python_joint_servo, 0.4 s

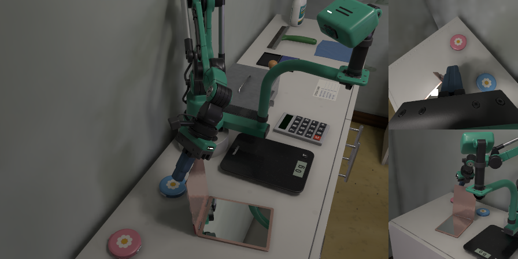R joints -31 -14 118 -30 73 -117, 285 74 156, 49 -25 -83, -45 -89 0, 0. Camera 753 336 682, -71 -35 -61, -43 90 -1
arm.servo_j([-0.547, -0.236, 2.058, -0.517, 1.278, -2.047])
arm.gripper.move(0.000)

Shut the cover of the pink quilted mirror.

arm.servo_j([-0.883, -0.007, 2.210, -0.697, 1.423, -1.749])
